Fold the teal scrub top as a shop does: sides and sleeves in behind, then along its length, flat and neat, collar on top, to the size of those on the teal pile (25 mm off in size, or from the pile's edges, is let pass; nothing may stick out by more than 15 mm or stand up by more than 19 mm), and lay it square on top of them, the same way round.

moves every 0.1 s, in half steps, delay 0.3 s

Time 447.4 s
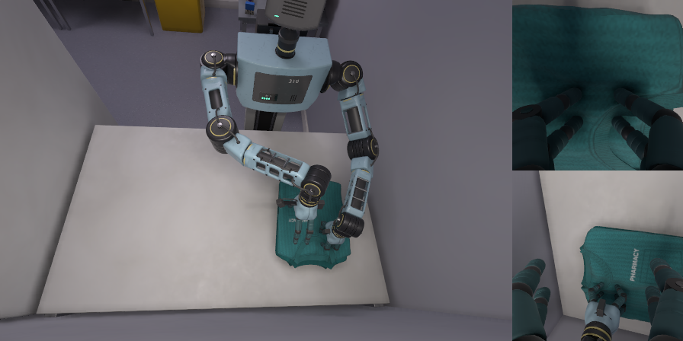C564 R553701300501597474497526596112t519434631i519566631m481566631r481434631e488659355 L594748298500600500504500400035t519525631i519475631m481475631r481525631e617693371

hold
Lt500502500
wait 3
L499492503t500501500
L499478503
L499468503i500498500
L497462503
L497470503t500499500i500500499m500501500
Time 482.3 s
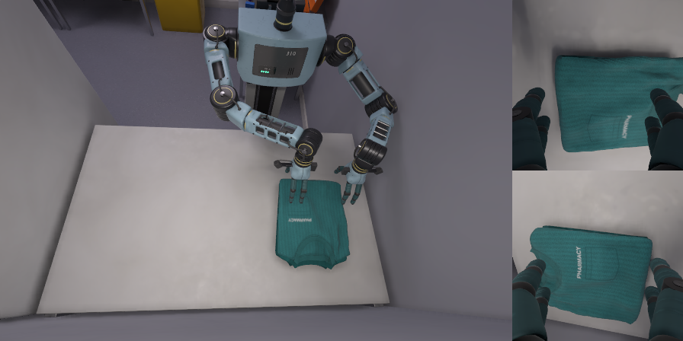C564 R553706336501597477497523597112t518434631i519566631m481566631r481434631e487662389 L604712340501599488504488401112t519566631i519434631m481434631r481566631e636680412

hold
hold
L497498503
hold
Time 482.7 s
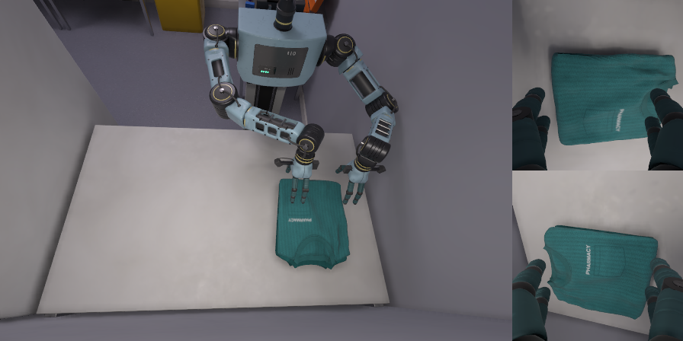C564 R552701334501597474497526597112t518434631i519566631m481566631r481434631e487660389 L603709339500599486504486401112t519566631i519434631m481434631r481566631e636679412

B503500500
B513500500
R498500501 B525500500
B531500500
L499504492 B530500500
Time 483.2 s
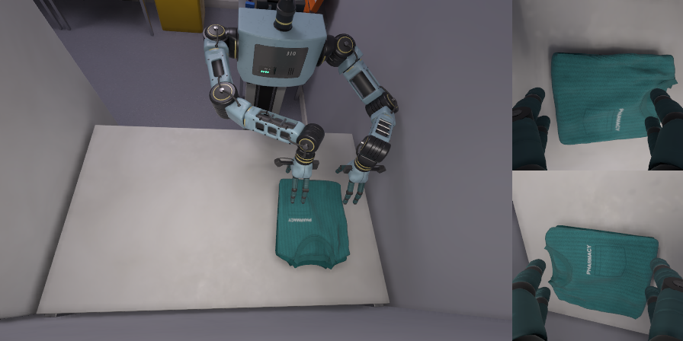C564 R552701334501597474497526597112t518434631i519566631m481566631r481434631e487660387 L603708339500599486504486401112t519566631i519434631m481434631r481566631e636679409

B523500500
hold
hold
hold
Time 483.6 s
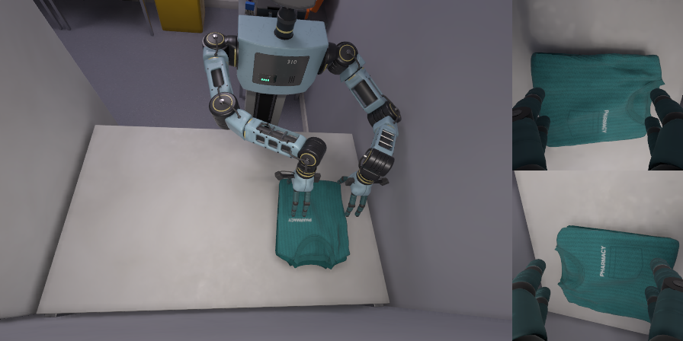C564 R553702319501597475497525597112t518434631i519566631m481566631r481434631e488660374 L604709324500599487504487401112t519566631i519434631m481434631r481566631e636679397

hold
hold
hold
hold
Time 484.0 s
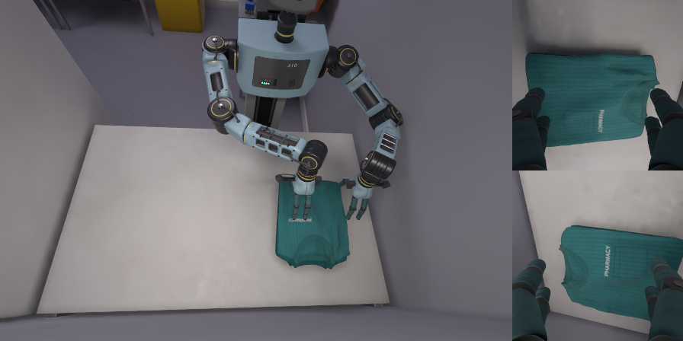C564 R553700321501596474497526596112t518434631i519566631m481566631r481434631e488660374 L604708326500599485504485401112t519566631i519434631m481434631r481566631e636679397

hold
hold
hold
hold
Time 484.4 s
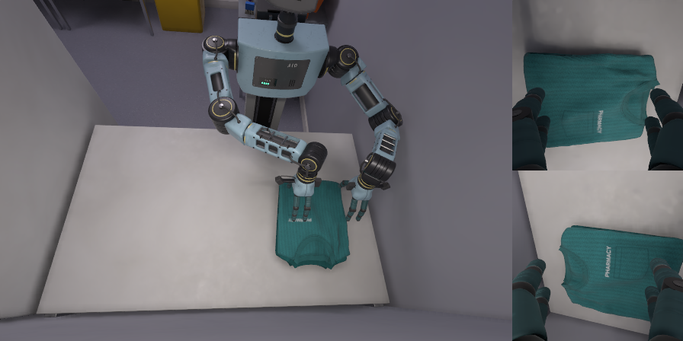C564 R553702319501597475497525597112t518434631i519566631m481566631r481434631e488660374 L604709324500599486504486401112t519566631i519434631m481434631r481566631e636679397

hold
L500512500502500499500t500487500i500512500m500512500r500488500
L504524498504500500500
L506540495506500499500t500488500i500511500m500511500r500489500
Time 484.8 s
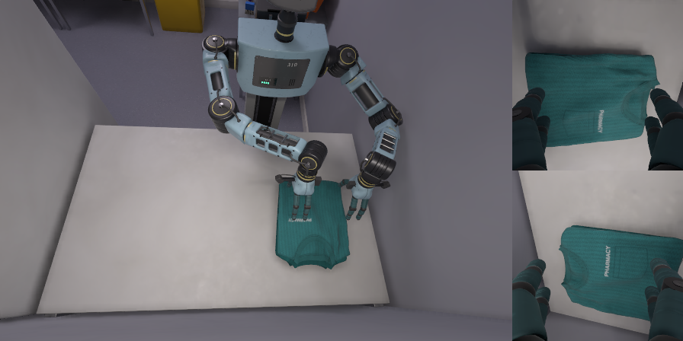C564 R553701319501597474497526597112t518434631i519566631m481566631r481434631e488660374 L604708324500599486504486401112t519566631i519434631m481434631r481566631e636679397

L507550492506500499500t500489499i500510499m500510499r500490499
L509558491509500500500t500488500i500511500m500510500r500489500
L509564491509500500500t500488500i500511500m500511500r500489500
L508568494509500500500t500487500i500511500m500511500r500488500
